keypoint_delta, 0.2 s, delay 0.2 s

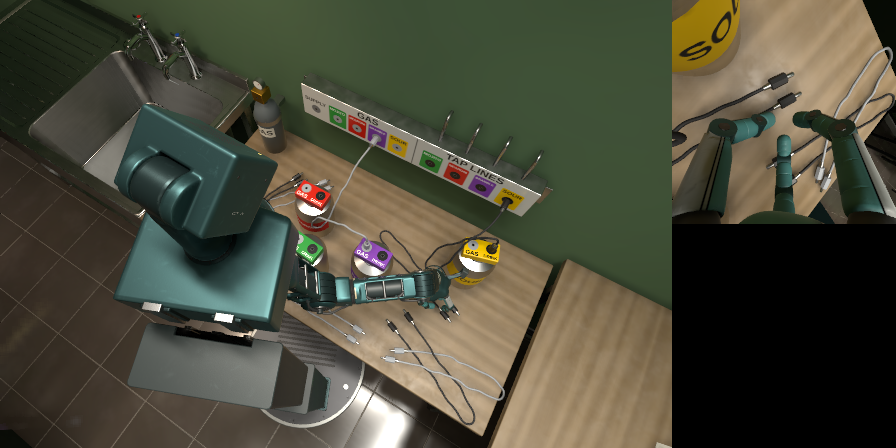R 287 1218 273, 30 91 -28, -33 -17 -93, 25, tips 0 -21 152, 18 10 153, -18 10 152. Base. Camera 1293, -2 91 41, 100 2 0

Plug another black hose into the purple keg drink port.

R509513498497501497493497490t500500500i500500500m500501500 B500500500
